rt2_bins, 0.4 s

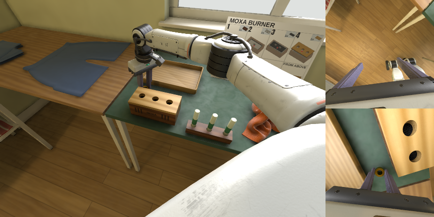R 657 -238 832, 12 2 -99, -20 98 -1, 34. L 399 300 1013, 0 0 -100, 0 -100 0, 128. Base. Head -30 48. Camera 138 -40 1288, 58 -34 -74, -50 -87 0

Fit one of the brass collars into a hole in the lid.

0 125 131 166 136 132 151 206 128 128 128 128 128 128 0 128 128 128 128 128
